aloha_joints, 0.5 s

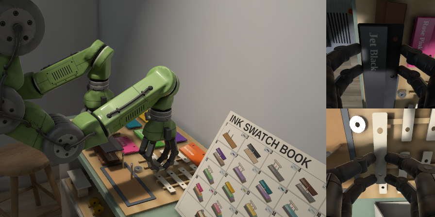R joints -7 -16 54 76 118 151 125, 458 -148 800, 0 0 -100, 100 0 0, 10, tips 18 -13 145, 18 13 145, -18 13 145, -18 -13 145. L joints -26 -35 66 88 104 165 -49, 355 67 829, 0 1 -100, 100 0 0, 52, tips 18 34 147, 18 -35 146, -18 -34 146, -18 34 146. Torso joints 647. Base. Camera -12 -979 1368, 46 80 -38, 88 -48 5
[-0.452, -0.619, 1.145, 1.535, 1.817, 2.881, -0.863, 0.42, 0.018, 0.034, 0.147, 0.018, -0.035, 0.146, -0.018, -0.034, 0.146, -0.018, 0.034, 0.146, -0.128, -0.274, 0.935, 1.330, 2.052, 2.635, 2.178, 0.08, 0.018, -0.013, 0.145, 0.018, 0.013, 0.145, -0.018, 0.013, 0.145, -0.018, -0.013, 0.145, 0.647, 0.000, 0.000, 0.000]

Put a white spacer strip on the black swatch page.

[-0.753, -0.319, 1.014, 1.369, 1.830, 2.881, -0.556, 0.30, 0.018, 0.018, 0.143, 0.018, -0.013, 0.141, -0.018, -0.013, 0.141, -0.018, 0.014, 0.142, 0.046, -0.321, 1.022, 1.298, 2.022, 2.663, 1.979, 0.00, 0.018, 0.011, 0.132, 0.018, -0.021, 0.124, -0.018, -0.022, 0.124, -0.018, 0.021, 0.124, 0.647, 0.000, 0.000, 0.000]
